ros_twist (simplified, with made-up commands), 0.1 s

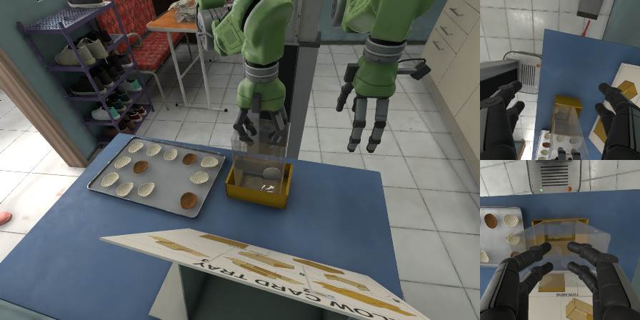R 407 29 190, 0 0 -100, 1 100 0, 24, tips 19 -21 146, 18 19 147, -18 20 147, -18 -20 146. L 355 227 216, 0 0 -100, 99 15 0, 120, tips 19 68 146, 18 -68 147, -18 -68 147, -18 68 146. Base. Camera 814 107 555, -65 -21 -73, -26 97 -5

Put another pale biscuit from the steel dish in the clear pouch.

right_twist: {linear: {x: 0.004, y: 0.003, z: -0.001}, angular: {x: 0.00, y: 0.00, z: 0.00}}
right_gripper: {position: 0.026}
right_thumb: {thumb_x: 0.000, thumb_y: 0.000, thumb_z: 0.000}
right_index: {index_x: 0.000, index_y: 0.000, index_z: 0.000}
right_middle: {middle_x: 0.000, middle_y: 0.000, middle_z: 0.000}
right_ring: {ring_x: 0.000, ring_y: 0.000, ring_z: 0.000}
left_twist: {linear: {x: 0.003, y: 0.000, z: -0.001}, angular: {x: 0.00, y: 0.00, z: 0.00}}
left_gripper: {position: 0.120}
left_thumb: {thumb_x: 0.000, thumb_y: 0.000, thumb_z: 0.000}
left_index: {index_x: 0.000, index_y: 0.000, index_z: 0.000}
left_middle: {middle_x: 0.000, middle_y: 0.000, middle_z: 0.000}
left_ring: {ring_x: 0.000, ring_y: 0.000, ring_z: 0.000}
cmd_vel: {linear: {x: 0.000, y: 0.000}, angular: {z: 0.00}}
